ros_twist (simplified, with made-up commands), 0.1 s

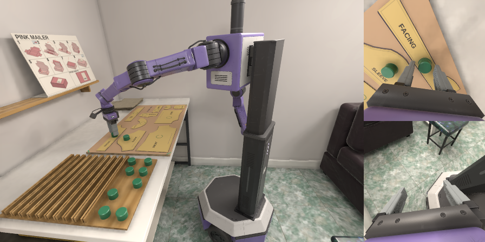R -78 -293 466, -65 14 -75, -1 98 19, 94. L 557 487 844, 0 0 -100, 98 -17 0, 48. Base. Camera -329 927 1286, 58 -70 -41, -79 -62 -7

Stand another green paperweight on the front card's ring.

right_twist: {linear: {x: 0.000, y: 0.000, z: 0.000}, angular: {x: 0.00, y: 0.00, z: 0.00}}
right_gripper: {position: 0.094}
left_twist: {linear: {x: -0.087, y: 0.063, z: 0.183}, angular: {x: 0.00, y: 0.00, z: 0.00}}
left_gripper: {position: 0.048}
cmd_vel: {linear: {x: 0.000, y: 0.000}, angular: {z: 0.00}}
